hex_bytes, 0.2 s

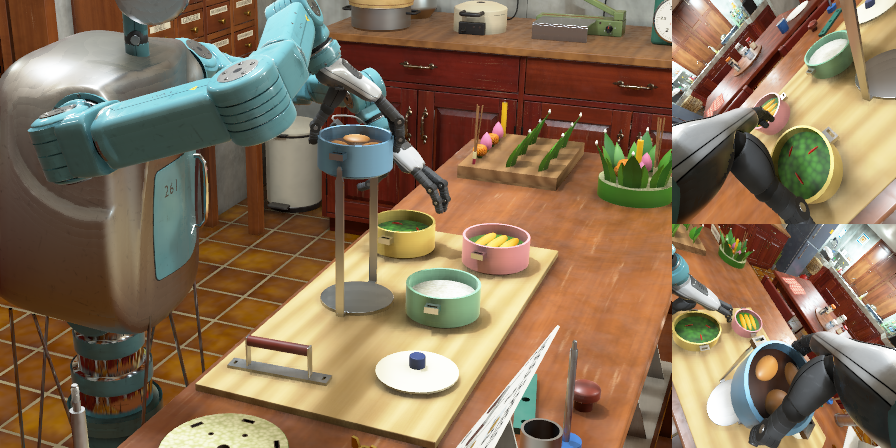R 26 460 1536, -7 100 1, 100 7 -1, 96, tips 15 -16 120, 22 115 118, 4 114 121. L 116 649 1762, -7 100 4, -86 -8 51, 96, tips 15 36 106, 21 -130 107, 4 -130 108. Base. Camera 749, 0 36 93, 100 0 0

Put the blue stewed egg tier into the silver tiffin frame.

804801815800800800000800800800800800800800800800800800800800800800000800800800800800800800800800800800800
